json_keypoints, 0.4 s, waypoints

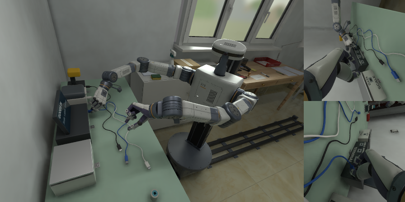R 758 -404 52, 64 -28 -72, 42 91 1, 1, tips 16 37 123, 16 60 125, 7 45 63, -10 43 56, -22 42 51. L 750 -90 169, 64 -30 -71, 42 91 0, 17, tips 15 -25 124, 15 -69 125, 6 -44 74, -10 -40 66, -22 -39 59. Base. Camera 1059 264 638, -64 -51 -58, -68 73 11
{"right": {"points": [681.3, -369.9, 138.0, 753.2, -413.2, 51.7, 761.8, -394.5, 51.9], "thumb": [16.4, 36.8, 123.2], "index": [15.7, 59.8, 124.9], "middle": [6.5, 45.0, 62.5], "ring": [-10.1, 43.4, 55.8], "little": [-21.8, 42.1, 50.7]}, "left": {"points": [672.7, -53.9, 253.7, 757.3, -73.4, 168.8, 741.8, -106.7, 169.0], "thumb": [15.0, -24.6, 124.1], "index": [15.4, -69.1, 125.4], "middle": [6.2, -43.7, 74.3], "ring": [-9.9, -40.1, 65.8], "little": [-21.7, -38.9, 59.3]}, "base": [0.0, 0.0, 0.000]}

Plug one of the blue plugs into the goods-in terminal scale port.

{"right": {"points": [680.4, -369.6, 138.9, 749.7, -418.5, 52.5, 763.5, -388.6, 52.8], "thumb": [16.7, 25.3, 123.6], "index": [17.2, 69.9, 125.3], "middle": [6.5, 45.4, 63.8], "ring": [-10.1, 42.4, 57.0], "little": [-21.9, 41.2, 52.3]}, "left": {"points": [672.2, -53.8, 254.1, 756.8, -73.4, 169.2, 741.4, -106.6, 169.4], "thumb": [14.8, -24.7, 124.1], "index": [15.0, -68.8, 125.5], "middle": [5.8, -43.8, 73.6], "ring": [-10.1, -40.6, 66.0], "little": [-21.1, -38.8, 59.8]}, "base": [0.1, 0.0, 0.000]}
